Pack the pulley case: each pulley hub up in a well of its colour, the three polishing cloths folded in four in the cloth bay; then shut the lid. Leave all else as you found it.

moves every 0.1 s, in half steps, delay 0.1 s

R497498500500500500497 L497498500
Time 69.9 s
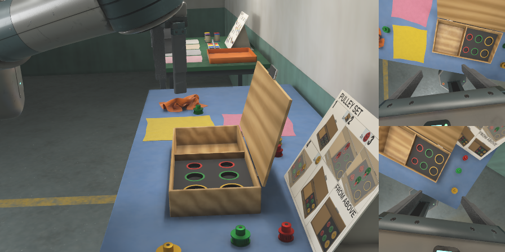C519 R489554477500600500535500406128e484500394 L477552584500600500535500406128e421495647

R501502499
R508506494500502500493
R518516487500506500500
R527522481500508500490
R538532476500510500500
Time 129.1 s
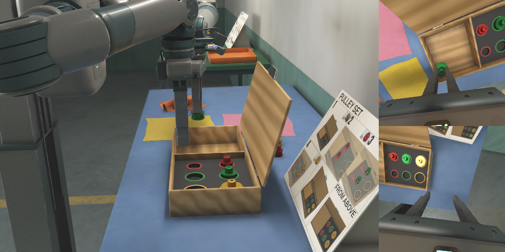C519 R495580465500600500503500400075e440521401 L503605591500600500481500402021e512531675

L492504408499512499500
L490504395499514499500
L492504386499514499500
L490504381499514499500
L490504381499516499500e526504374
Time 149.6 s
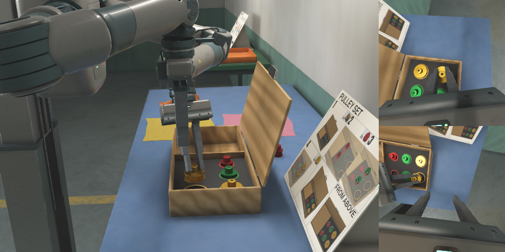C519 R495580466500600500503500400075e441521401 L501616499513588454404500472021e519552611

L499508501
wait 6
L497496503
hold
hold
hold
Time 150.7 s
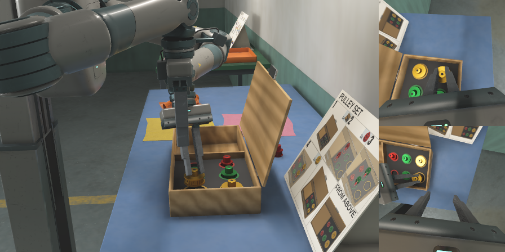C519 R495580465500600500503500400075e441521401 L501618499513588454404500472021e518554611

L499498501
L499500501
L499502501
L499506501
L499508501
L499510501
L499512501
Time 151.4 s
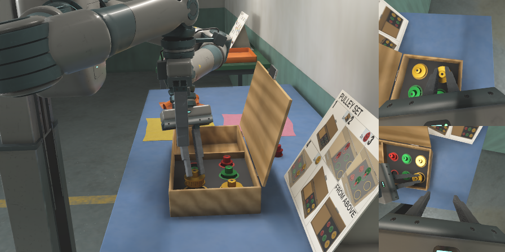C519 R495580465500600500503500400075e441521401 L501619499513588454404500472021e518555611

L499512501
L499512501
L499512501
L499512501
L499514501e499502496
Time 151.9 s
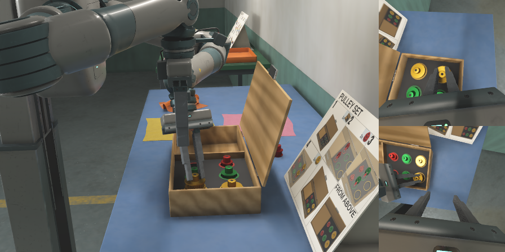C519 R495580465500600500503500400075e441521401 L501622499513588454404500472021e518557611

L499514501
L499512501
L497512503
L497514503
L497512503
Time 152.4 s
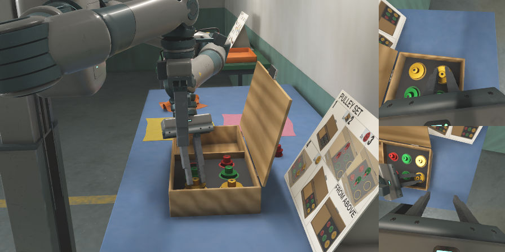C519 R495580465500600500503500400075e441521401 L501625499513588454404500472021e517558611

L497510503
L497508503
L497506503
L499498501
hold
hold
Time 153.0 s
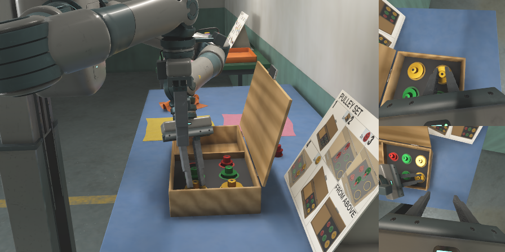C519 R495580465500600500503500400075e441521401 L501627499513588454404500472021e517559611

L497498503
hold
hold
L497498503500500500517
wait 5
L499488504
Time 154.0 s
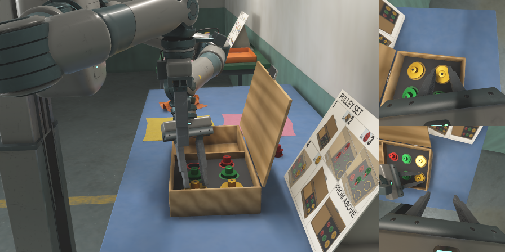C519 R495580465500600500503500400075e441521401 L501627499513588454404500472038e517559611

L499476510
L499458516
L497444520500500500503
L500434531
L500430545
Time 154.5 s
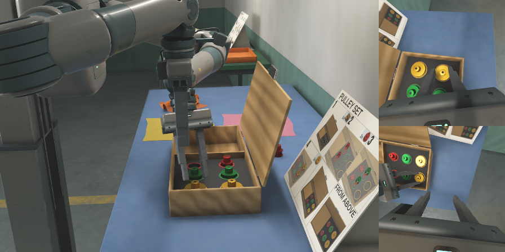C519 R495580465500600500503500400075e441521401 L501621501513588454404500472041e518556612

L505440572499502499500
L509454596e514468597
L515472619496504499500e507474624
L517482631496504499500
L518490638496504499500
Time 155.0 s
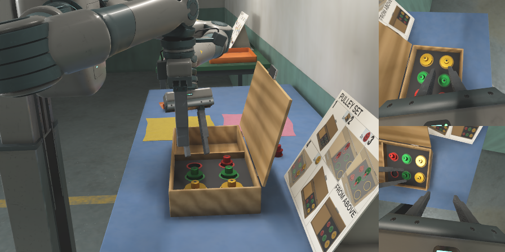C519 R495580465500600500503500400075e441521401 L503611517513587453404500474041e521549626

L517492640496504499500
L517494640496504499500
L517492640496506499500
L517492640496506499500e449470660
L517492640494504500500
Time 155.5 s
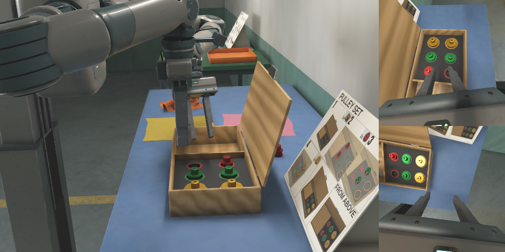C519 R495580465500600500503500400075e440521401 L507610544513585450403501477041e517547658

L517492640494504500500
L518492641
L520494640496504499500
L521494638496504499500
L527496638496506499500
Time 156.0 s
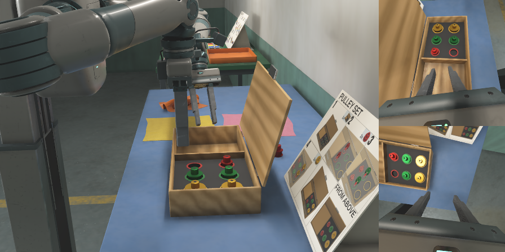C519 R495580465500600500503500400075e440522401 L511609574511583446402500480041e498539694

L531498637494508500500
L535500635493510499500e395462599
L541500633490512499500
L544502633490512499500
L547502630490514499500
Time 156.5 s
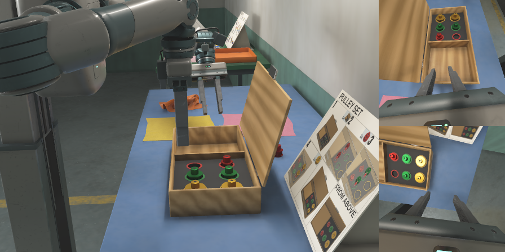C519 R495580466500600500503500400075e440521401 L518609598508581442401500485041e481534711

L551502625491514497500
L556502614491514497500
L566504596491514497500
L579506574493516499500
L595506546493518499500e551516468
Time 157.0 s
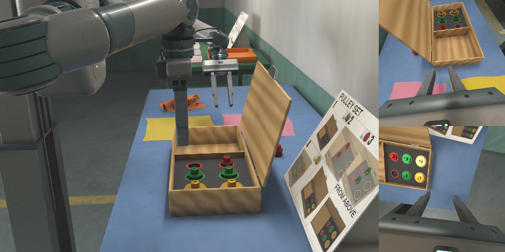C519 R495580466500600500503500400075e440521401 L529610621503577437400500494041e467534720

L611506522492520500500
L620506500492520500500
L627506487493520499500
L627508479494520500500e616530398
L626508472493520499500e613532387
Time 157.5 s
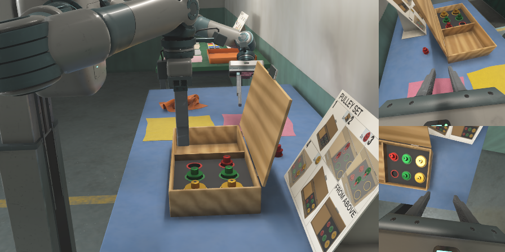C519 R495580466500600500503500400075e440522401 L552612624494574433400499508041e481539711

L611512461494520500500e608528379
L591516447496518499500
L563522427
L537524408499506499500
L513528390e540522430
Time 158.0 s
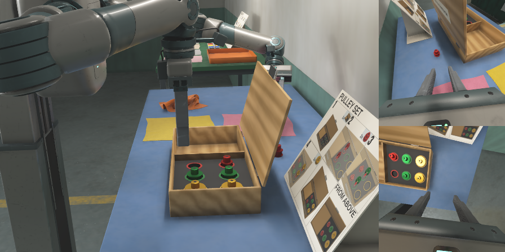C519 R495580466500600500503500400075e440521401 L571615615485571431402499520041e501545689

L496532381e533518440
L488534384e526520447
L485532395e521522453
L485528415
L487524431
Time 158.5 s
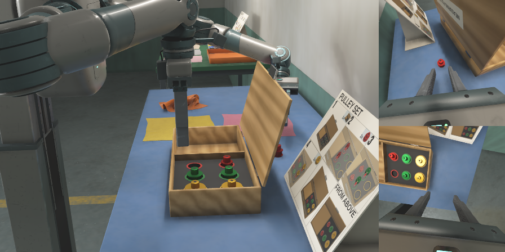C519 R495580465500600500503500400075e440522401 L571621593485571431402500521041e507549678

L490518451
L493512465
hold
L496502490
L497500497
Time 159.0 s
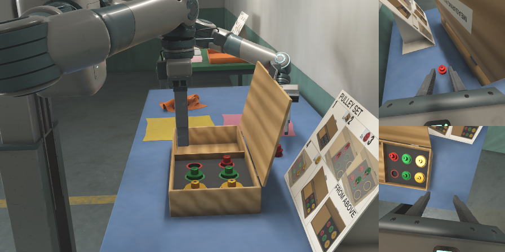C519 R495580465500600500503500400075e440522401 L570624584485571431402500520041e509552673

hold
hold
L496504496
L494512489
L493524479
L493532470
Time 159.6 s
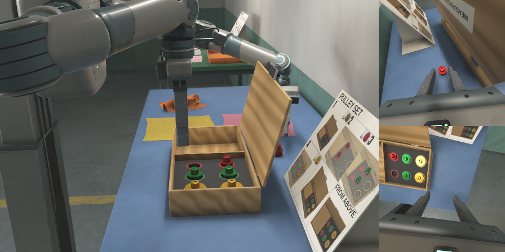C519 R495580465500600500503500400075e440522401 L569626583485571431402500520041e509552672

L491536466
L491534466e508518469
L491530472
L494522480
hold
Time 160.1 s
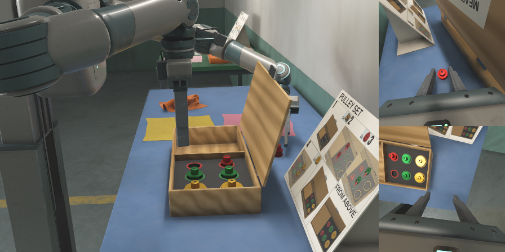C519 R495580465500600500503500400075e440522401 L568633576485571431402500521041e510556668

L497504494
hold
hold
hold
L496498501500500500492
hold
